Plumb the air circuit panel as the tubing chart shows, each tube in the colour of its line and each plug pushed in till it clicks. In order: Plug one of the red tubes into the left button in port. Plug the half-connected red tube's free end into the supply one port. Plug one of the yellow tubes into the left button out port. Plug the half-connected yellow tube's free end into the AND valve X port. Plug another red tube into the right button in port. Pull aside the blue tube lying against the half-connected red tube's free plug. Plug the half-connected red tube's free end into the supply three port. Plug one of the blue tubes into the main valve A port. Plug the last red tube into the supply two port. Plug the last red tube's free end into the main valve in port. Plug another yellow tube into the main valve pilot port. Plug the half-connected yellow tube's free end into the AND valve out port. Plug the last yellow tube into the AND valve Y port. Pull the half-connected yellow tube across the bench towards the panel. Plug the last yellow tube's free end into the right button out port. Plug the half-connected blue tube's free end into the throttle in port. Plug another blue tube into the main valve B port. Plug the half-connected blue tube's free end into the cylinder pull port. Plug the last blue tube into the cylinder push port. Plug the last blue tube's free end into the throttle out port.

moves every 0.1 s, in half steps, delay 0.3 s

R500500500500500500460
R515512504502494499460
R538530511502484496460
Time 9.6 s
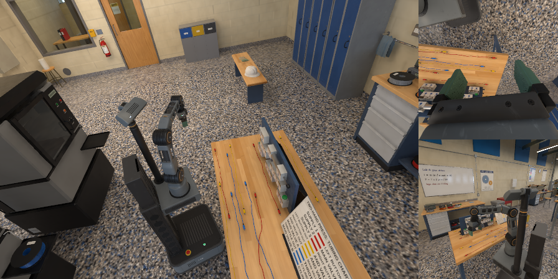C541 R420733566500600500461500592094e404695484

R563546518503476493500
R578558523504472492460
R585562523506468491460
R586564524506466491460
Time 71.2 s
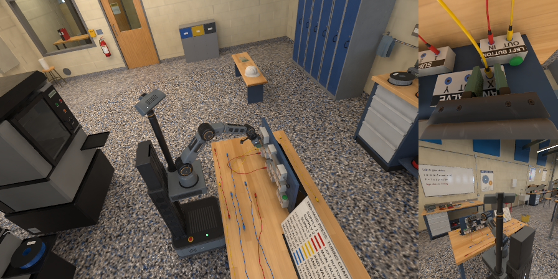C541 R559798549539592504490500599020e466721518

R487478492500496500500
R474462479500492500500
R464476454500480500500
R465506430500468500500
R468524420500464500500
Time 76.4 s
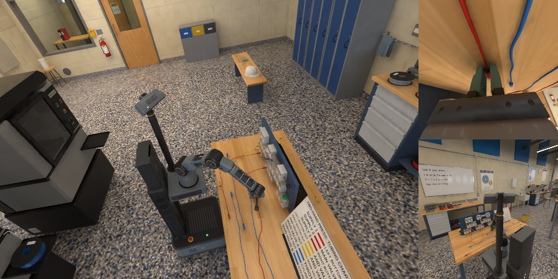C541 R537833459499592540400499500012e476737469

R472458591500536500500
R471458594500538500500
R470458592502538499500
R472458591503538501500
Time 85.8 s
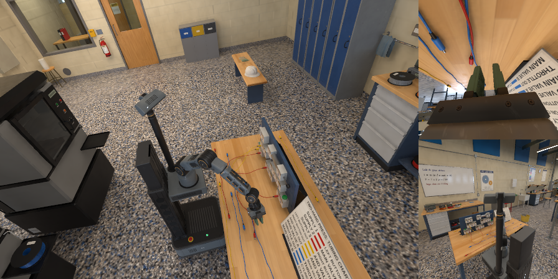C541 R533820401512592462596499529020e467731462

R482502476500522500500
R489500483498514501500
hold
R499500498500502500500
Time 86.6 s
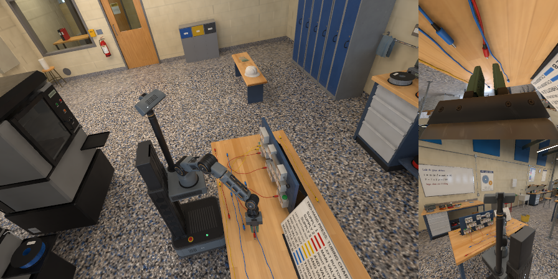C541 R525821391500592460600499498020e467735457

hold
R506508484503490501497
R512514468507480500497
R517520453510472501500
R519522446511468502500
R520524443511468502500
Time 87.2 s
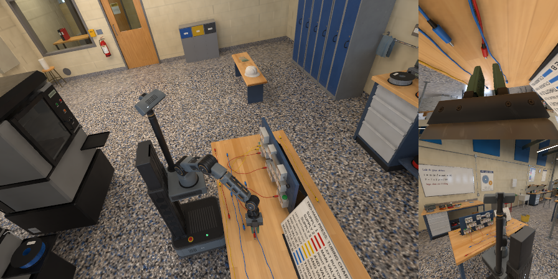C541 R526822389501592462600500503020e467736457

R519526449510470501500
R511534466506480501500
R506542484503490501500
R504538495
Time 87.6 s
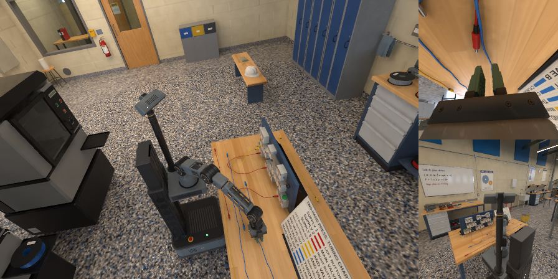C541 R530827377507595471597500525017e468749448

R502524499
R500510500
hold
R500504500500500500483
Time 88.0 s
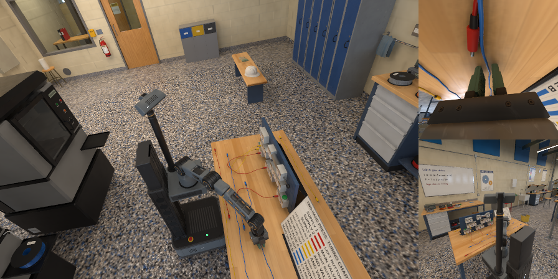C541 R531835374509596474595500532017e470760444

hold
hold
hold
hold
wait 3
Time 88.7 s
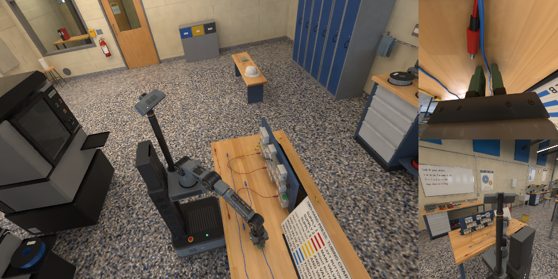C541 R531835374509596474595500532006e470761444

hold
hold
R501478502
R497454502
R473442499499506498500
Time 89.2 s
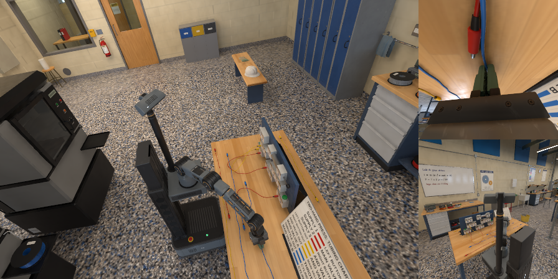C541 R531835374509596474595500532003e470761444

R445454496500514500500
R427478496500516500500
R426506494500516500500
R448530494501512502500
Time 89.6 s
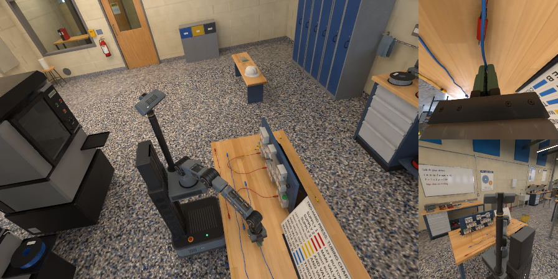C541 R527826374509596473596499529003e468753445

R473542496501508502500
R491542501
R497530502500500500517
R501516502
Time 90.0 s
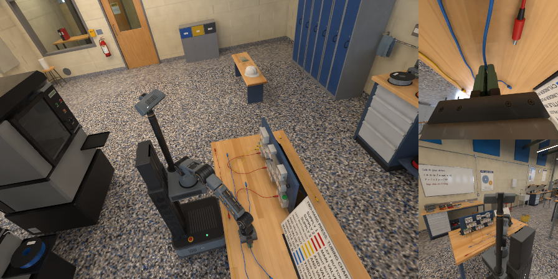C541 R514829373506596473598499519003e461744445

R500506500
hold
hold
hold
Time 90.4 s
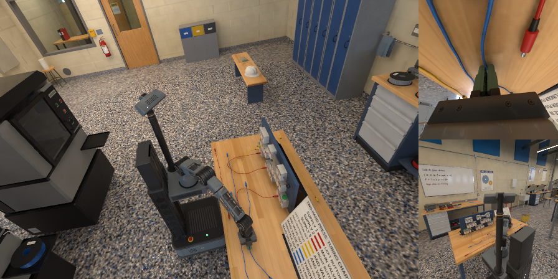C541 R514834373506596473598500519003e462747444

hold
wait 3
R501494502
R502468503
R506444508497504499500
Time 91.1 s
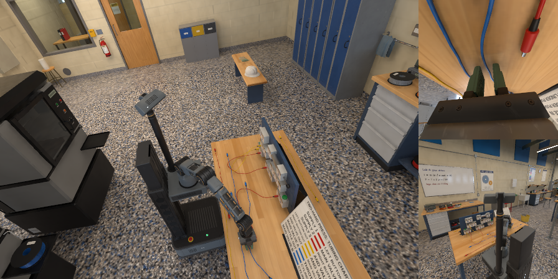C541 R514834373506596473598500519020e462746444

R521442532493516500500
R537456555488526501500
R542474563487528499500
R536488558487526499500
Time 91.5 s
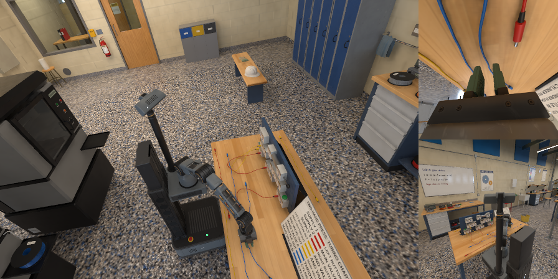C541 R516825376505595470599500514020e462740447

R527496544491520501500
R520498530496514501500
R509498513497508499500
hold
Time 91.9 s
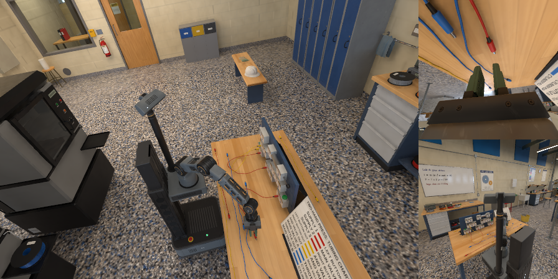C541 R523821388498592461600500495020e466736456

R500500500
hold
hold
hold
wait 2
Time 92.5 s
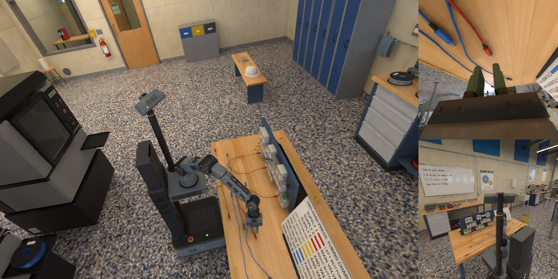C541 R525821390497592460600500492020e467736457

R501500497500490500500
R502500496500478500500
R502498496500472500500
R502498496500472500500
R502500496500478500500
R502500496500486500500
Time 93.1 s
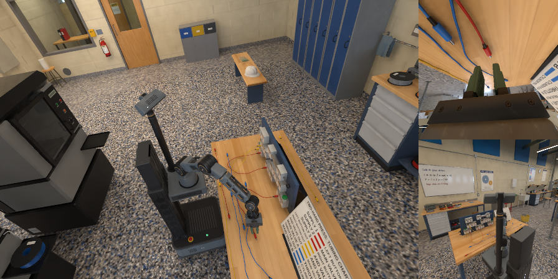C541 R525821389501592460600500502020e467736456

hold
R500500500
hold
hold
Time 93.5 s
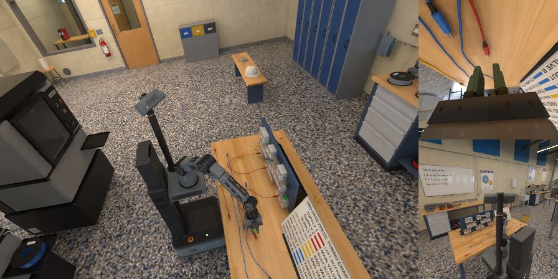C541 R525821388507592461599500516020e465734456

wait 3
R499528506
R498554511
R498562511
R500550507
R499534503
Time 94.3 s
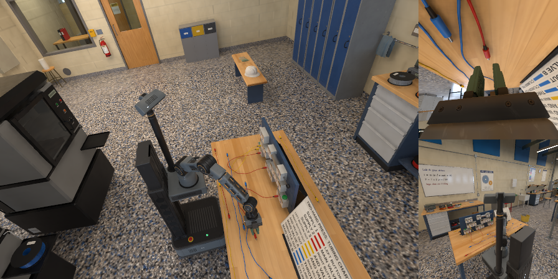C541 R525825389507592461599500516020e466735456

R501520502
R500510500
R500506500500502500480
hold
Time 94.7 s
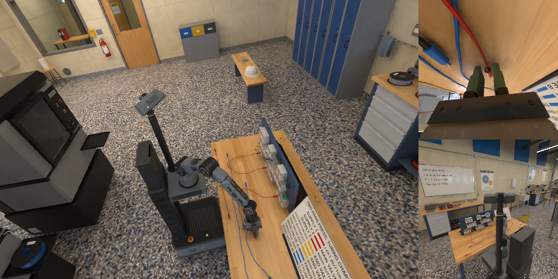C541 R525834390507592461599500516020e468740454

hold
hold
hold
hold
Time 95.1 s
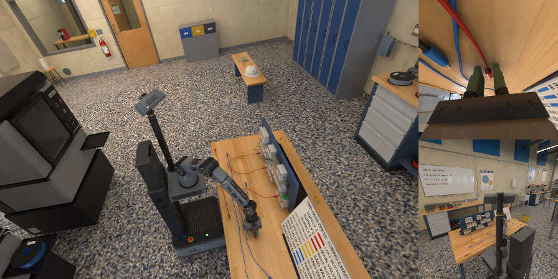C541 R525834390506592461599500515020e468740454

hold
hold
hold
hold
R502476506500496500500
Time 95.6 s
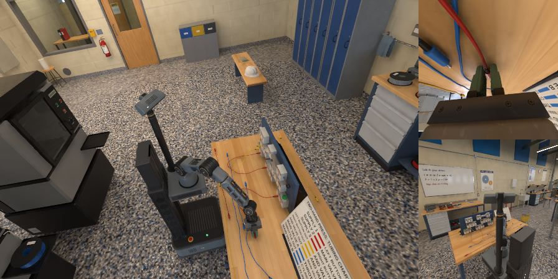C541 R525834390506592461599500515012e468740454

R501448519500490500500
R496436544502480499500
R491446566502470499500
R489452574500464500500
R490454579500462500500
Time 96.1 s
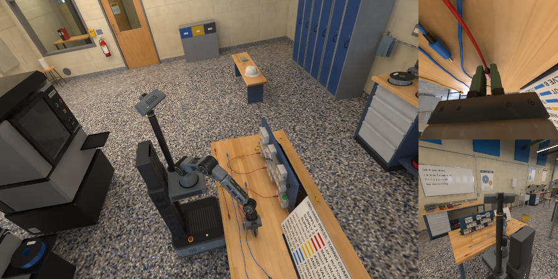C541 R525829392507592461598500519012e467736456

R492456578501462502500
R492456578501462502500
R497462579500462500500
R501468581500462500500
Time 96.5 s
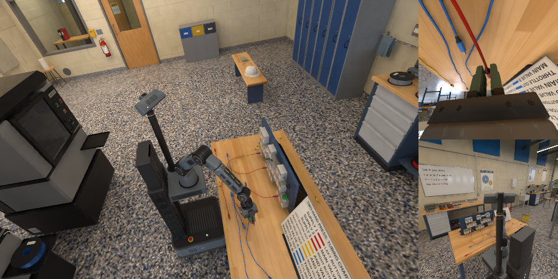C541 R523818408518592464590499543012e459722466

R508476581501462502500
R514482582501462502500
R521490582500462500500
R528496582502462499500
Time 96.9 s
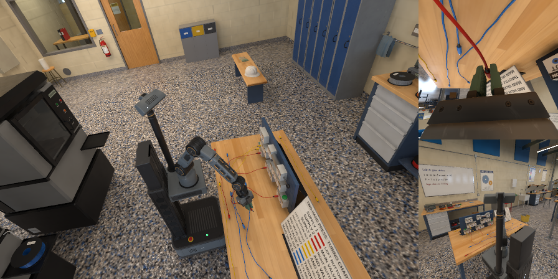C541 R522810424527591470575500566012e452713475

R536504582502462499500
R542512585500462500500
R548522586500462500500
R554528584500462500500
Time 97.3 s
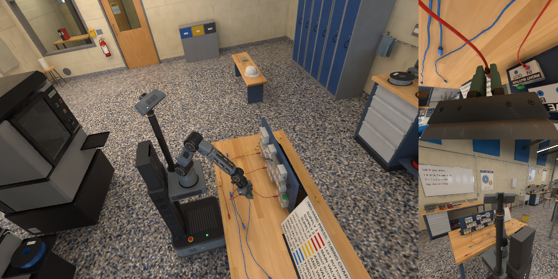C541 R528807444535592480550500586012e450709483

R557530585503462501500
R558530587503462501500
R558532587502464499500
R557532582499464498500
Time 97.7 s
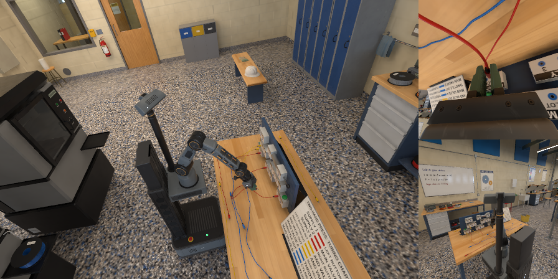C541 R537811460538592489527500596012e455712486

R552528567500470500500
R548522547502480499500
R542518527502490499500
R533514514500496500500
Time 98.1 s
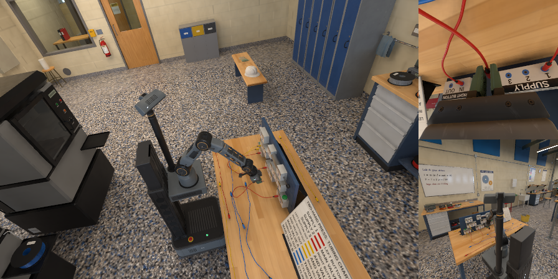C541 R549818479540592500500500600012e465718490

R519506504
hold
hold
hold
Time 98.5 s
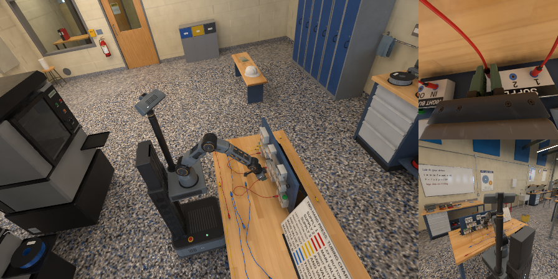C541 R558822486539592504490500600012e472725492

R500500500
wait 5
R506500506
R513498508500498500500
R514498507
R514500503
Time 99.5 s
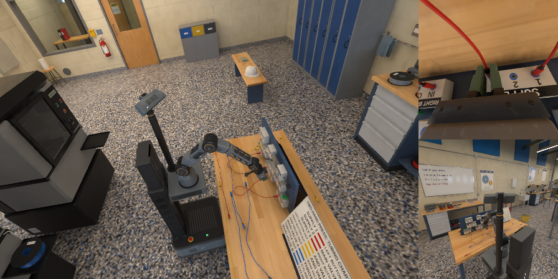C541 R559822486540592504490500600012e472725492

R516500502
R518500502
R521500503
R521500503
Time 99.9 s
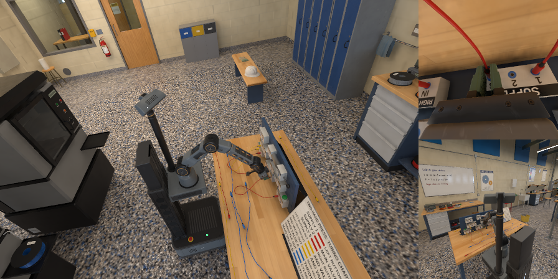C541 R562822487539592504490500599012e474726492

R520498501
R513498501
R504498499
R497498499
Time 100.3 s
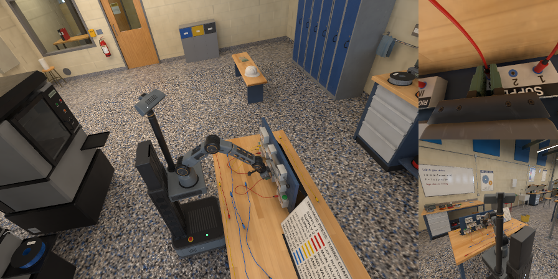C541 R564822487538592504489500599012e476729492

hold
R497498499
hold
hold
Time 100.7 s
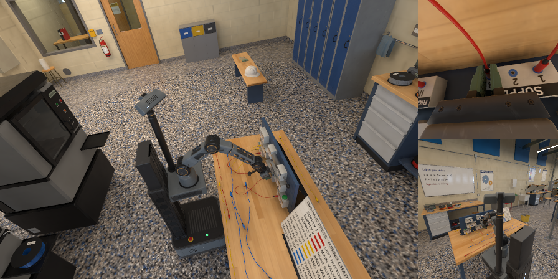C541 R564822487540592504489500599012e475728492

R499498498500500500515
R500498500500500500508
hold
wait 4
R497496499
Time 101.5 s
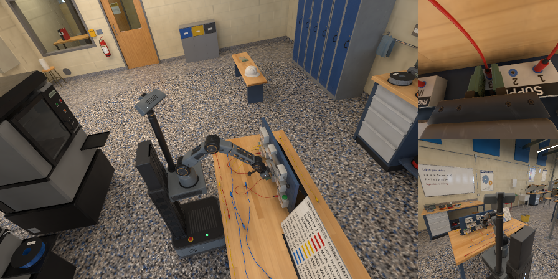C541 R564822487540592504489500599020e475728492

R483474499500496500500
R467456498500490500500
R456466498500478500500
R451490499500468500500
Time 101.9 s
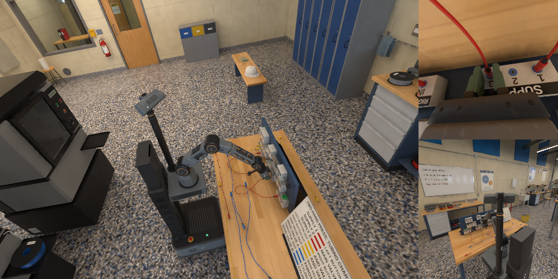C541 R564821487540592504489500599020e475728492

R450504500500462500500
R450506500500462500500
R450506500501462502500
R451506502501460502500
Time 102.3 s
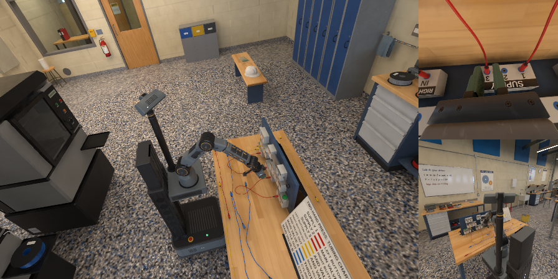C541 R553816487538592513468500595020e466719491

R452504501500460500500
R455506501500460500500
R460506501500462500500
R461506499498462501500
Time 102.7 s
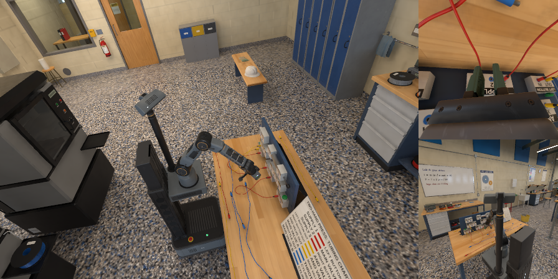C541 R542817487532592524442500581020e462716488

R465504502498462501500
R469504501500462500500
R474506501500460500500
R477506501501460502500
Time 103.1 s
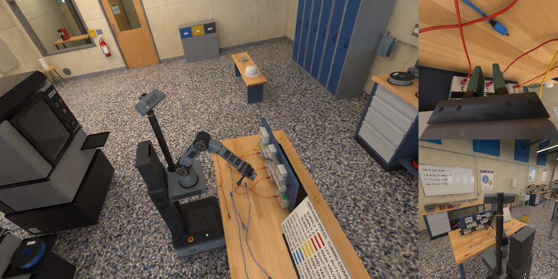C541 R534818487525592530423500564020e461715487

R479506502501462502500
R479506502500462500500
R482504502500462500500
R484504501500462500500
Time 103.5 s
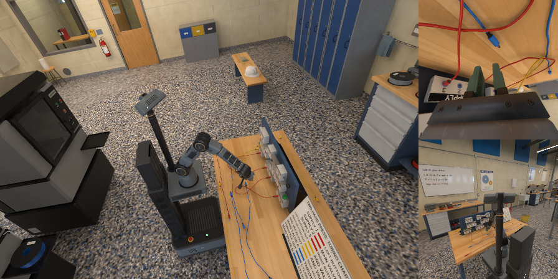C541 R528819488514592538407499535020e461716486

R484504501498466501500
R486504500498470501500
R489504502500476500500
R493504500500484500500
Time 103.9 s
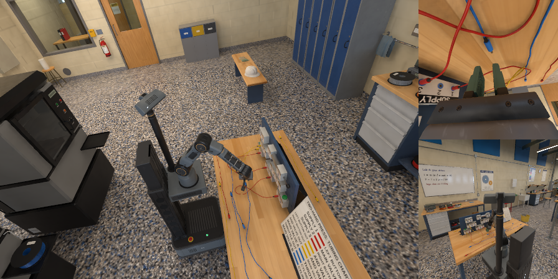C541 R525820488504592540401500511020e462717485

hold
hold
hold
hold
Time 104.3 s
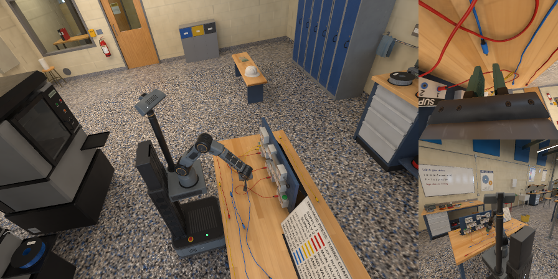C541 R523821488498592539400499496020e463718485

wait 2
R502522499
R503546501500502500500
R503554501
R500548500500502500500
R500536500
R500524500
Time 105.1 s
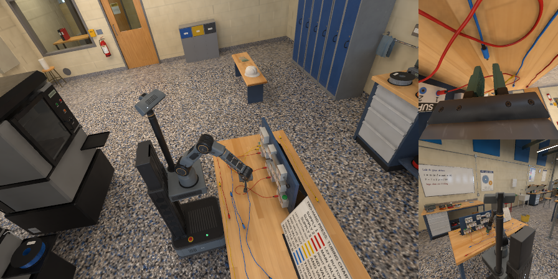C541 R523827488498592539400499496020e467721484

R500510500
hold
hold
R501500490
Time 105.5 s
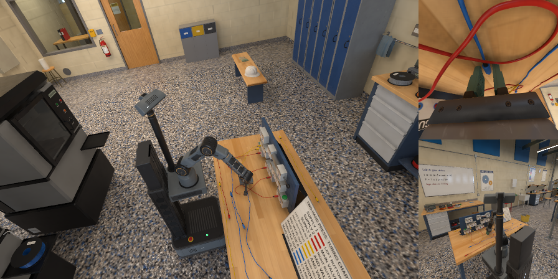C541 R523834488498592539400499497020e470724483

R501500483
R501500480
R500500486
R500500493
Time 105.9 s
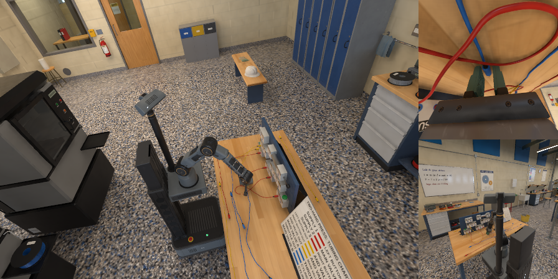C541 R523834487498592539400499497020e470724482

R501500497
R500502500
R500504500
R501504502
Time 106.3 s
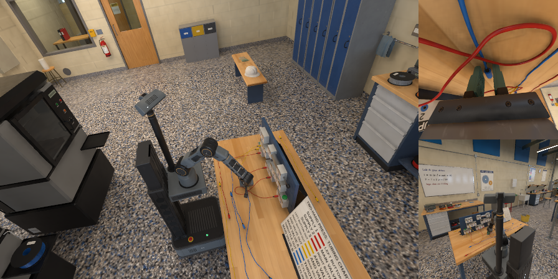C541 R523834484498592539400499497020e470725481

hold
hold
R498504501500500500481
hold
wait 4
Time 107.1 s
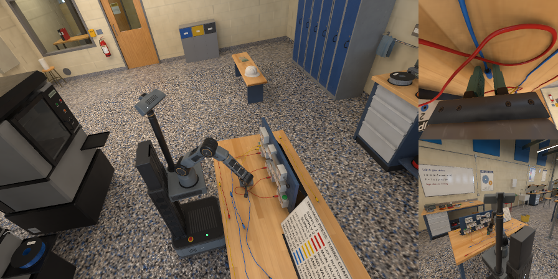C541 R523834484499592539400500497014e470725481

hold
hold
hold
hold
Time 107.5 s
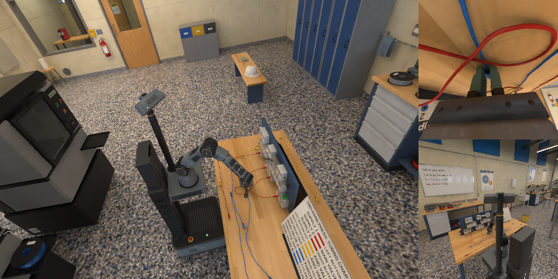C541 R523834484499592539400500497011e470725481

R483494521500502500500
R466484542498506501500
R448470556497510499500
R437464557496512501500
R427460553494516502500
R424456548494520502500
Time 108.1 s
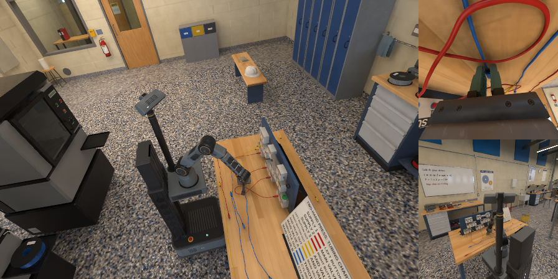C541 R518832490500592538400500500011e467722484

R427452546494524502500
R431450548494524502500
R443444555496526501500
R458436559498530501500
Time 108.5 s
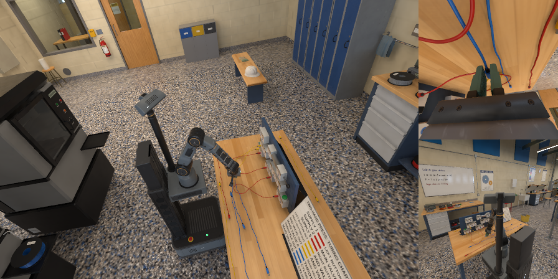C541 R503823501504594534401500514011e452710492

R475430563503532501500
R487428564506532501500
R496432558504530499500
R498442552504526499500
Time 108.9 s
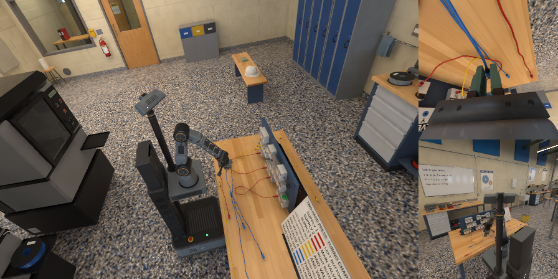C541 R491808515512595529407500538011e425701498

R499456539504518499500
R502472525502512499500
R501486512502506499500
hold
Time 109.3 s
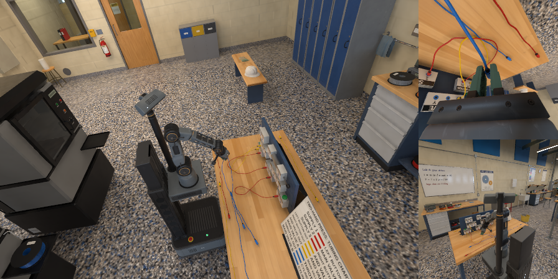C541 R490797525518594529416500554011e415700498

hold
hold
hold
R522500478500508500500
